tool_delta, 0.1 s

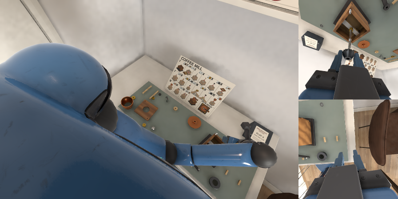R 525 708 -94, 16 97 20, 79 0 -61, 32. L 401 646 170, 16 89 43, -94 0 34, 37. Base. Camera 882, 0 84 54, 100 0 0

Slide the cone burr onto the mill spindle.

R500500500 L504501508500500500494 B500500500
